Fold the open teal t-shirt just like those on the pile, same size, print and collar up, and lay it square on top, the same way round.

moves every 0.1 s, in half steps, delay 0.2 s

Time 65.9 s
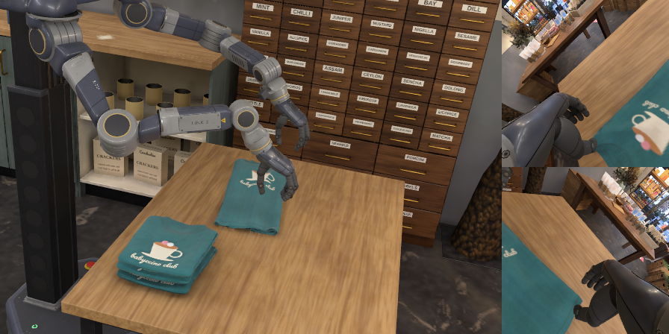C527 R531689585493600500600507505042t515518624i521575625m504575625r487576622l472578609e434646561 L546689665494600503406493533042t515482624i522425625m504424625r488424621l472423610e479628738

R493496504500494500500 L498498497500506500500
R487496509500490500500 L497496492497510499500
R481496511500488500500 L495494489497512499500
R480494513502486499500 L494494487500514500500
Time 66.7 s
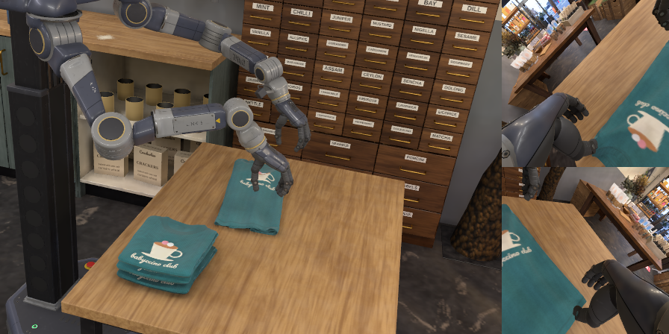C527 R527688588494600500598506517045t515517624i521577625m504577625r487578622l472580609e430648560 L545688662494600503411494545046t515484624i521423625m504423625r488423621l472421610e479628737

R472494523502476499500 L493494478498522501500
R473494525502476499500 L490494478499524498500
R474494527502474499500 L492494477499526498500e507496488
R473494528502472499500 L492494477497526499500e507496486
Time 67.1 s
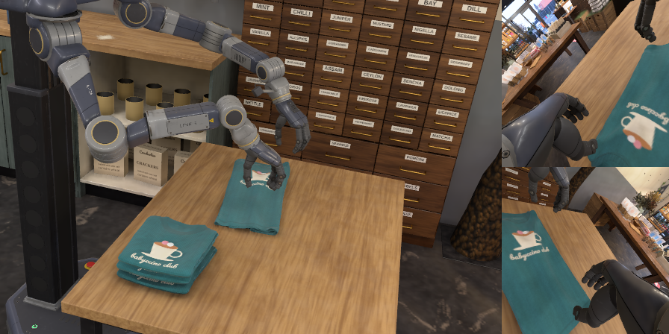C527 R521687593495600499594505534045t515517624i521577625m504577625r487578622l472580609e427650558 L544687657495600503420494559046t515484624i521423625m504422625r488423621l472421610e480628736

R474494529502472499500 L491494475497526499500
R475496531502472499500 L489496473499528498500
R476498533502472499500 L489498473499530498500
R479498533502472499500 L491496472497530499500
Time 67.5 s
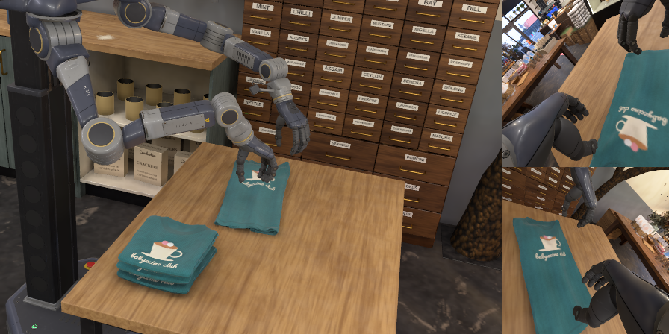C527 R516686599496600499585504553045t515517624i521577625m504577625r487578622l472580609e425650558 L543686652496600502434496575046t515484624i521423625m504422625r488423621l472421610e481628733

R482498534502470499500e510492501 L491498472497528499500
R482498534502470499500 L491498475499528498500
R484498534502472499500 L491500475499530498500
R484500537502472499500 L491498472497528499500
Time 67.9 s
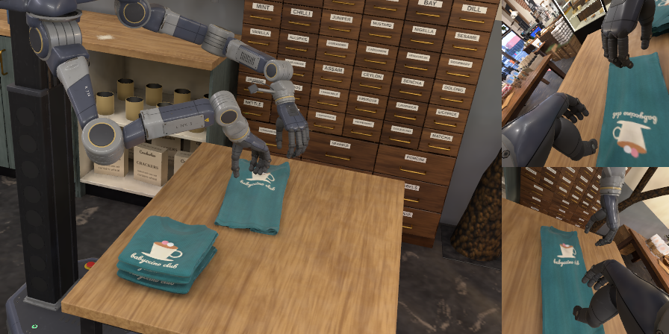C527 R511686606497600499571502571045t515517624i521577625m504577625r487578622l472580609e426650558 L541686645498600501452498588046t515484624i521423625m504422625r488423621l472421610e482629729

R486500536502472499500 L491500475497526499500
R487500535502472499500 L492500477499528498500
R490500535502474499500 L492500477499526498500
R490500535502476499500 L492500477499524498500e508496466
